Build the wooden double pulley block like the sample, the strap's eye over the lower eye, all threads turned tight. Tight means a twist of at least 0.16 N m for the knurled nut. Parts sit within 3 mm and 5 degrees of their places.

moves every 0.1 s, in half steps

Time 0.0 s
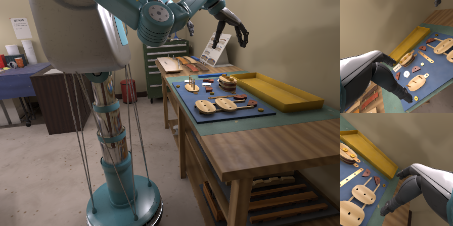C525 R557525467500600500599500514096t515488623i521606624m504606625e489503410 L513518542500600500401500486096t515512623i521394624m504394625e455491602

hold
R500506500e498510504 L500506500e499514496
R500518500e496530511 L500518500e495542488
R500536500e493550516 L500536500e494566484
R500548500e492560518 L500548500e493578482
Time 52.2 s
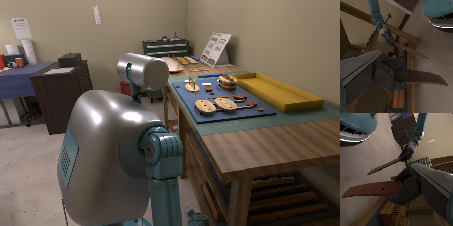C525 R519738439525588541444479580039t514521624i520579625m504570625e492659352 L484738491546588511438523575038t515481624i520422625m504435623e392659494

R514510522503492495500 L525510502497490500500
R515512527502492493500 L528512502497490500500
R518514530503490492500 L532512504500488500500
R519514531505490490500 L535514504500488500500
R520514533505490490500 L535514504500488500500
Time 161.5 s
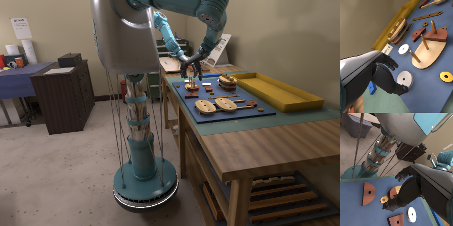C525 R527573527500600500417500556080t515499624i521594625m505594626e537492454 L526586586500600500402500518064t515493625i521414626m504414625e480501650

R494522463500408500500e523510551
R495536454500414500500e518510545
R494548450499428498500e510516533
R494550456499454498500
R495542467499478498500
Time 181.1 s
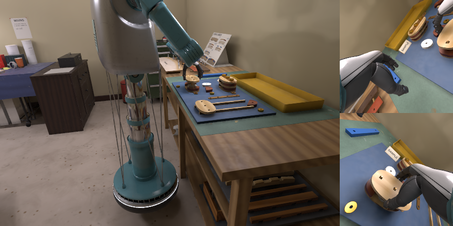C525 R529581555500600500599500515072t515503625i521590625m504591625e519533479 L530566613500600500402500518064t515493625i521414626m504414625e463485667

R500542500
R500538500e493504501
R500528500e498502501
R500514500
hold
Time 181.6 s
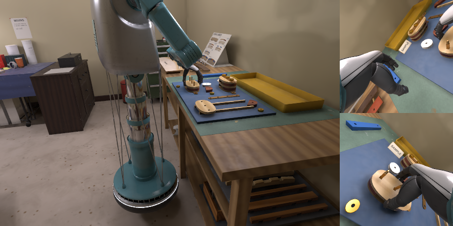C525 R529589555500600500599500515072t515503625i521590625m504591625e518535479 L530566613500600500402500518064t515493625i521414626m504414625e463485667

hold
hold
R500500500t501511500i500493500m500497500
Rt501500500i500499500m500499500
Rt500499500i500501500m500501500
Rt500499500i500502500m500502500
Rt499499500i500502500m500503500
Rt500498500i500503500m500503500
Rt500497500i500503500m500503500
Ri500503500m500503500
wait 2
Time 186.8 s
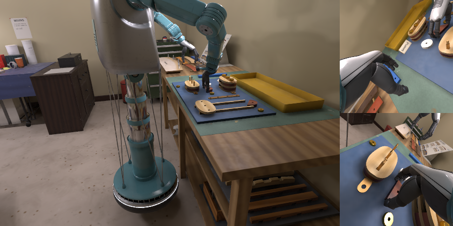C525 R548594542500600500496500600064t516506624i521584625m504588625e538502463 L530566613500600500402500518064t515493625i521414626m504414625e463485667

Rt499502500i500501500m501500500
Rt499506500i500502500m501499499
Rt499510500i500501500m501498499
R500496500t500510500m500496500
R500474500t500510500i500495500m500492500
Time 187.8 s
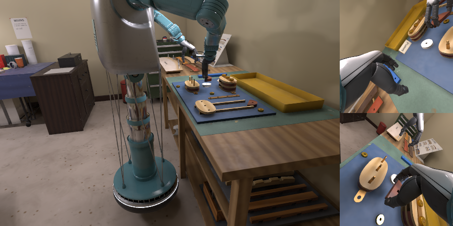C525 R546577542500600499510501599059t516509625i521578626m503589626e536496455 L530566613500600499402500518064t515493625i521414626m504414625e463485667

R471466503500560500500e460552469
R467478505500574500500
R458488507500588500500
R455496509502596499500
R455500509500596497500
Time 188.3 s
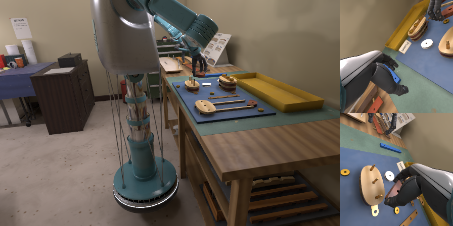C525 R536571544499600500572501569059t516509625i521577626m503589626e527514454 L530566613500600500402500518064t515493625i521414626m504414625e463485667

R460508508500582497500
R468512506500562500500e478560561
R481512503500536500500
hold
R497502500
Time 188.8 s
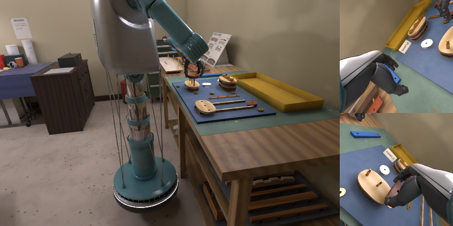C525 R529573545500600501596500528059t516509625i521577626m503589626e522527466 L530566613500600500402500518064t515493625i521414626m504414625e463485667

hold
hold
R500508500497498500500t499510499m501490499
R499518498494496500500
R499524498
R500524500
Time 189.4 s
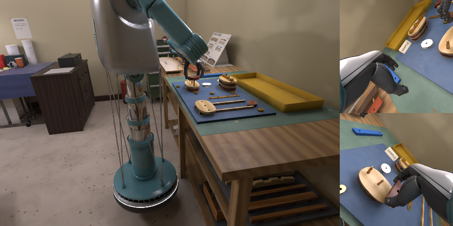C525 R529576544500600498595500530059t516509625i521577626m503589626e521528466 L530566613500600500402500518064t515493625i521414626m504414625e463485667

R500528500
R500534500
R500536500
R500532500
R500520500
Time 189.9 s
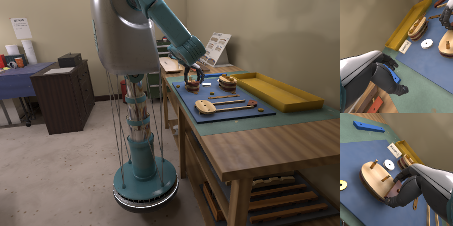C525 R529585544500600498595500530058t515510625i521577626m503589626e519530466 L530566613500600500402500518064t515493625i521414626m504414625e463485667

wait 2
Rt499508499m501492499
Rt500503500m500497500
Rt500499500m500501500
Rt500499500i500502500m500501500
Rt500498500i500503500m500502500
Rt500498500i500504500m500502500
Rt500495500i500506500m500505500
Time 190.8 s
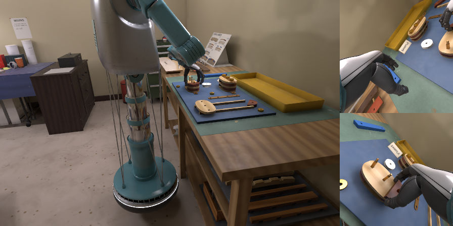C525 R529586544500600498595500530063t515507624i522580626m503591626e519530466 L530566613500600500402500518064t515493625i521414626m504414625e463485667

Rt500493500i500514500m501507500
Ri500512500m501505500
Rm501501500
R500498500m500497500
R500486500m500496500e508492501
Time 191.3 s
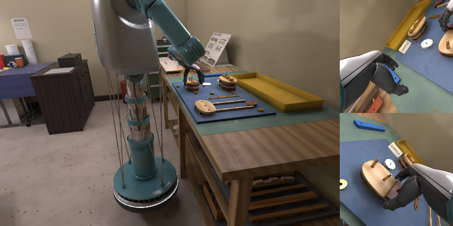C525 R529585544500600498595500530079t515500624i522593626m504596626e519530466 L530566613500600500402500518064t515493625i521414626m504414625e463485667

R500468500e513488500
R500450500e514488501
R500442500e515488503
R500460500
hold
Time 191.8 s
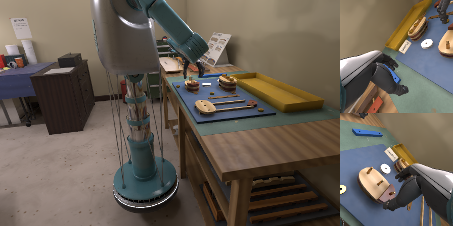C525 R529574544500600498595500530078t515500624i522593626m504593626e522527466 L530566613500600500402500518064t515493625i521414626m504414625e463485667

hold
hold
hold
R521502482500508500500t500502500i500499500m500498500
R544504459500514500500t500508500i500493500m500493500
R566506436500522500500t500512500i500489500m500488500
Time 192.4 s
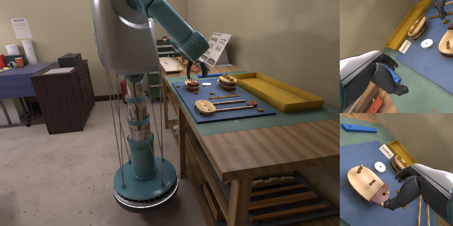C525 R535575539500600498597500523069t515505624i522589626m504589626e522525463 L530566613500600500402500518064t515493625i521414626m504414625e463485667

R581506420501528502500t500512500i500489500m500489500
R591504412503532500500t500504500i499498500m500499500e501454436
R594504409502532499500t501516498i499490499m500495499e500452445
R595504411500532497500t500502500i500497500m500498500e498458454
R595504411500532500500t500509499i500492499m500493499e497462463
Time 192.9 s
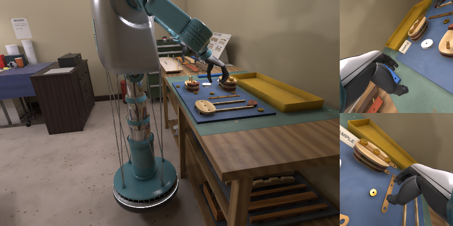C525 R560576515500600499600500494045t516519624i521578625m504580625e522514447 L530566613500600500402500518064t515493625i521414626m504414625e463485667

R595504411500532500500t499495501i500502500m500499500e498468470
R595506408502532499500i500502500e500472479
R594506409502532499500m500502500
R592506411499532498500
R587514417499530498500
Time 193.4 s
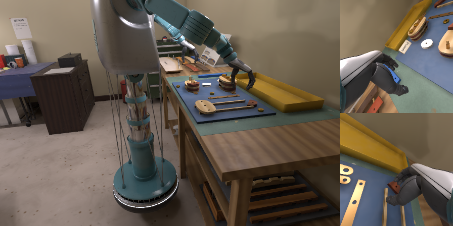C525 R585578492499600500594500465049t515515625i521579625m504579625e522508442 L530566613500600500402500518064t515493625i521414626m504414625e463485667

R577524427502526499500
R554534449502518499500
R529540472499510498500
R511528491
hold
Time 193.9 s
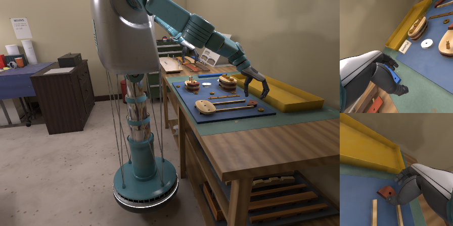C525 R595586482500600500589500454049t515515625i521579625m504579625e523510446 L530566613500600500402500518064t515493625i521414626m504414625e463485667

R498502501
hold
hold
hold
R501500502
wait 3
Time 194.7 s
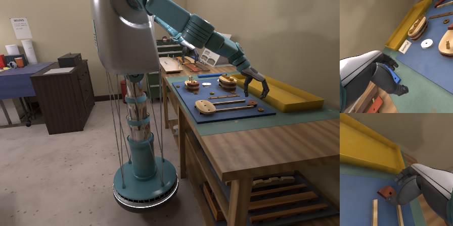C525 R595586482500600500589500454049t515515625i521579625m504579625e523511446 L530566613500600500402500518064t515493625i521414626m504414625e463485667

R501516502
R501534502
R500540500500502500500
R500536500
R500522500e504504507
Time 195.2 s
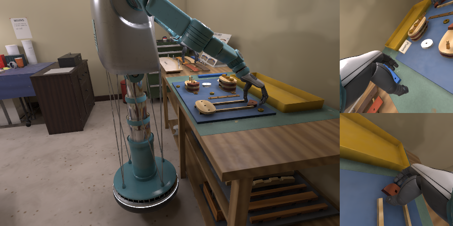C525 R595593482500600500589500453049t515515625i521579625m504579625e523514449 L530566613500600500402500518064t515493625i521414626m504414625e463485667

R500508500
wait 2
Rt500504500i500497500m500498500
Rt500510500i500492500m500492500
Rt500513499i500488500m500488500
Rt500512499i500488500m500488500
